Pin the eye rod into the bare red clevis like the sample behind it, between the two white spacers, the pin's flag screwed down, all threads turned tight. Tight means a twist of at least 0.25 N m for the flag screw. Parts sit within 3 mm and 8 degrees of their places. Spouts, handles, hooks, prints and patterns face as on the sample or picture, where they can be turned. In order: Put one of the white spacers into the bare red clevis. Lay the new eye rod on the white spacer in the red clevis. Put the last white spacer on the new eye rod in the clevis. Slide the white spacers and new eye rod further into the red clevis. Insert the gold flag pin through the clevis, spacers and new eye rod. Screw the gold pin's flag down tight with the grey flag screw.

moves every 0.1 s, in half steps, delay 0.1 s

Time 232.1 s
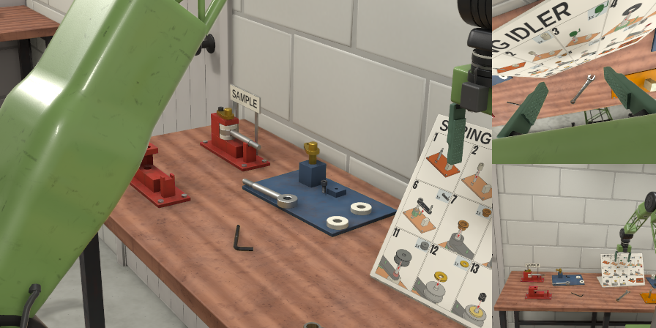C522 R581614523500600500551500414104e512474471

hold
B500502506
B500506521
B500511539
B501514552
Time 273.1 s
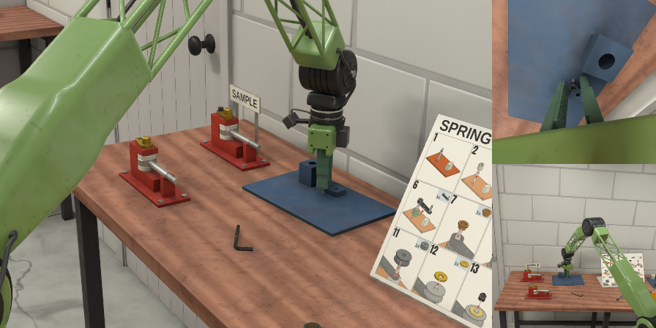C522 R536667632500600500531500595022e491523562

R500500500500500500485
hold
hold
hold
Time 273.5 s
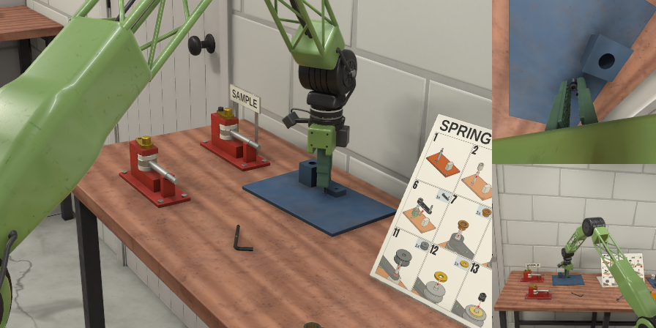C522 R536667632500600500531500595013e491523562

hold
hold
R500496500
R498476500500498500500
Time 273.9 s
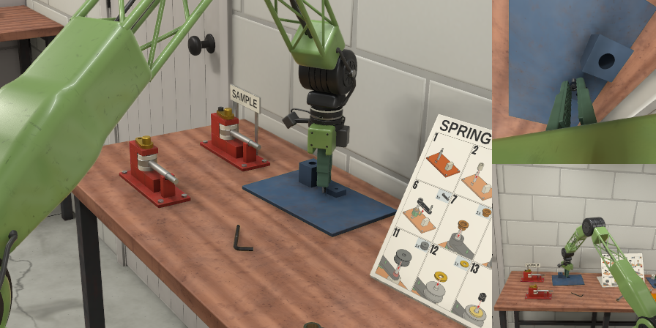C522 R536667632500600500531500595012e491523562

R492454502500494500500
R468448507500482500500
R442454517500470500500
R425464522500464500500
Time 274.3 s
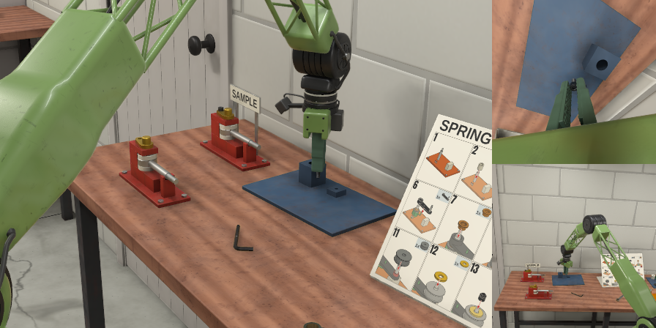C522 R531658633500600500522500598012e487518560

R419472522500464500500
R417480522500464500500
R417482524500462500500
R415484524500462500500
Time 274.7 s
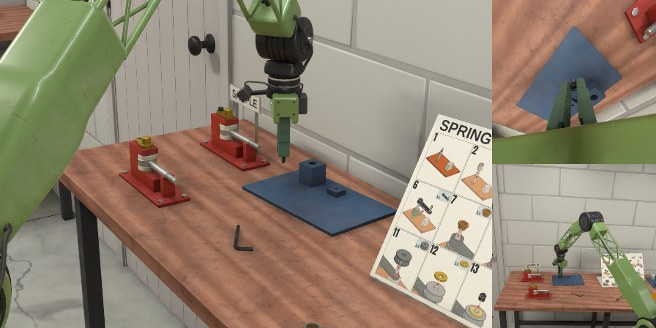C522 R513652638500600500494500600012e476511561

R415486524500464502500
R415486524500464502500
R417484524500464500500
R417486524500464500500
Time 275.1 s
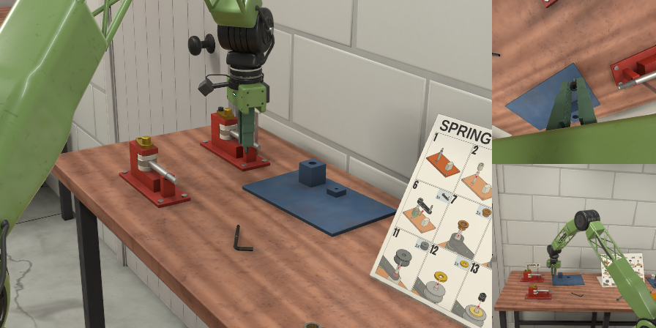C522 R495649643500600500466500594012e464507564

R415486524500464500500
R415486524500464500500
R415486524500464500500
R415486524500464502500
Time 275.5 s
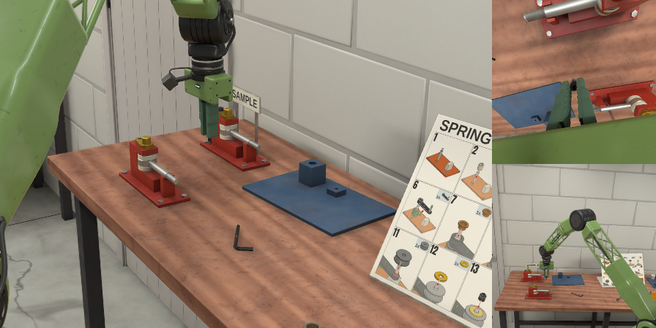C522 R476646648501600500441500581012e452505566

R415486524500464502500
R417486524500464500500
R417490524500464500500
R415492522500464500500
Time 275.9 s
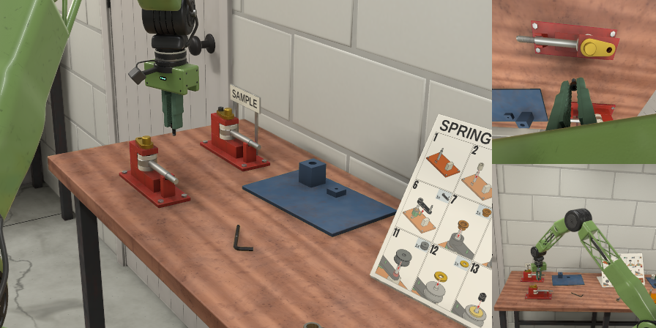C522 R457643653500600500421500562012e440503568

R421496520500466500500
R442510517500474500500
R466522511500484502500
R486516504
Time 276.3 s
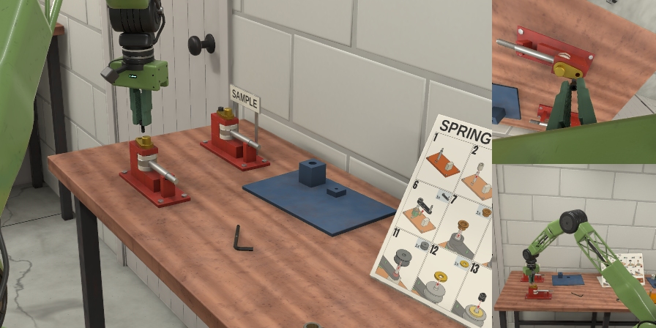C522 R442644657500600500409500542012e430504570

R496504500
hold
hold
hold
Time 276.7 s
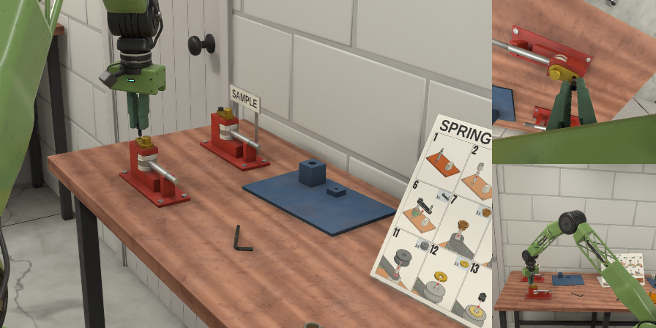C522 R441645657500600500409500541012e429505571

hold
R498502500
R498506500
R500510500
R500510500
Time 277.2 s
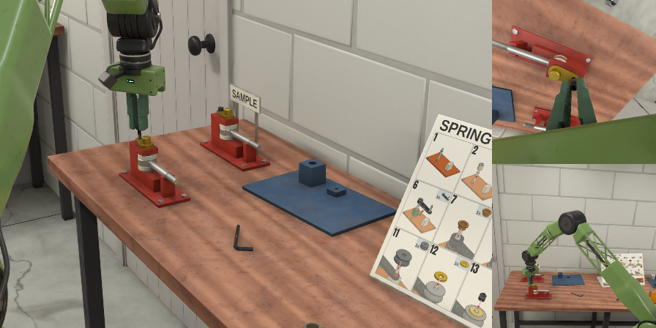C522 R441646657500600500409500541012e429505572

R500510500
R500510500
R500510500
R500510500
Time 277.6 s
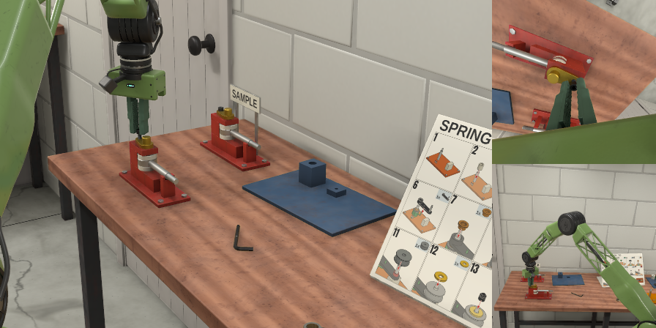C522 R441648657500600500409500541012e429506573

R500510500
R500510500
R500500500
hold
hold
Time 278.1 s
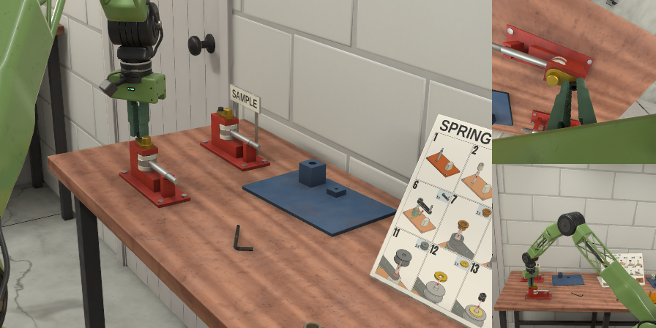C522 R441649657500600500409500541012e430507573

hold
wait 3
R500500500500498498500
hold
R500500500500524500500
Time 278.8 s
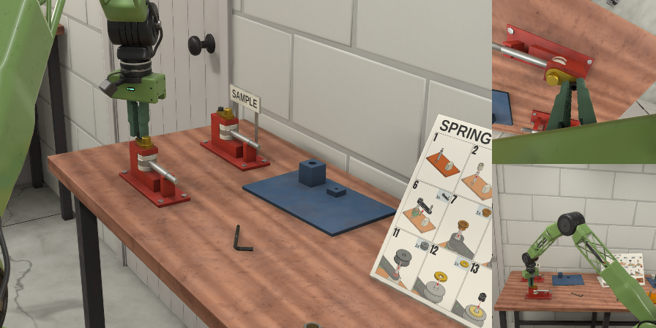C522 R441649657500600500409500541012e430507573

R500500500500558500500
R500500500500576500500
R498500500500580500500
R500500500500580500500
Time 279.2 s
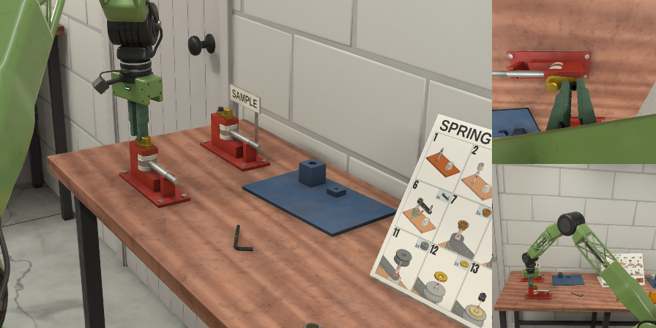C522 R441649657500600500435500576012e430507573

R500500500500580500500
R500500500500580500500
R500500500500580500500
R500500500500580500500
